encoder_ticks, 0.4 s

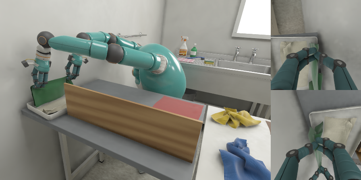R joints 146 3 -98 35 105 -80 -69, 609 185 122, 40 -1 -92, -59 76 -27, 0, tips 0 -3 141, 12 7 145, -12 7 145. L joints 127 60 -86 47 -77 78 -34, 743 305 123, 34 -9 -94, 61 -74 29, 0, tips 0 4 141, 12 -6 144, -12 -6 144. Torso joints 357. Base. Camera 469 1126 425, -25 -89 -38, -97 25 5
3707,2087,934,2451,3239,1141,1265,0,0,-3,141,12,7,145,-12,7,145,3490,2727,1072,2580,1167,2934,1663,0,0,4,141,12,-6,144,-12,-6,144,357,0,0,2048

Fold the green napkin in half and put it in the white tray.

3697,2052,949,2421,3247,1132,1264,0,0,13,132,12,-9,137,-12,-8,137,3474,2753,1072,2597,1181,2957,1656,0,0,-12,132,12,8,137,-12,8,137,357,0,0,2048
